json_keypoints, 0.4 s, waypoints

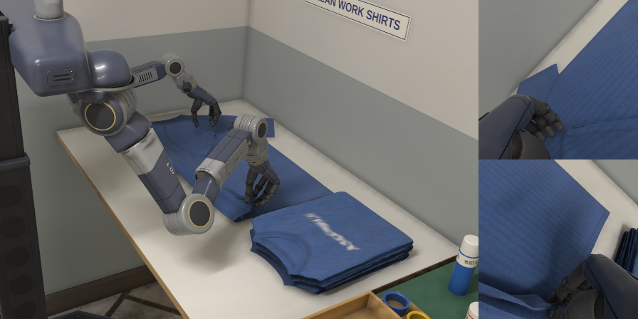R 495 -185 838, -34 0 -94, 94 1 -34, 0, tips 15 36 125, 21 50 126, 3 52 127, -13 47 122, -27 49 110. L 597 273 857, 0 0 -100, -97 25 0, 40, tips 15 -20 124, 21 -74 125, 4 -74 125, -12 -75 122, -27 -77 109. Base. Camera -302 -1289 1692, 49 73 -47, 85 -53 7
{"right": {"points": [535.7, -185.3, 951.1, 485.4, -185.6, 841.7, 504.4, -185.4, 834.8], "thumb": [14.6, 36.0, 125.4], "index": [21.4, 50.2, 125.6], "middle": [3.0, 52.1, 127.4], "ring": [-12.6, 47.4, 121.9], "little": [-27.2, 49.2, 109.7]}, "left": {"points": [596.6, 272.8, 977.2, 567.6, 280.4, 857.2, 625.4, 265.2, 857.2], "thumb": [14.8, -19.5, 124.4], "index": [21.1, -74.3, 125.3], "middle": [4.0, -74.3, 125.4], "ring": [-12.4, -74.7, 121.8], "little": [-27.5, -76.9, 109.2]}, "base": [0.0, 0.0, 0.000]}

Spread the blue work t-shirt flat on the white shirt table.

{"right": {"points": [534.1, -184.6, 951.7, 485.1, -185.0, 841.7, 504.0, -184.8, 835.2], "thumb": [20.3, 79.4, 102.2], "index": [18.0, 26.7, 113.8], "middle": [4.9, 36.3, 119.2], "ring": [-12.6, 47.8, 121.8], "little": [-27.1, 49.2, 109.7]}, "left": {"points": [598.3, 271.6, 969.2, 569.4, 279.3, 849.2, 627.1, 264.1, 849.2], "thumb": [14.8, -18.9, 124.5], "index": [21.2, -74.2, 125.3], "middle": [4.0, -74.7, 125.5], "ring": [-12.0, -75.4, 121.4], "little": [-27.1, -77.4, 109.1]}, "base": [0.2, 0.0, 0.000]}
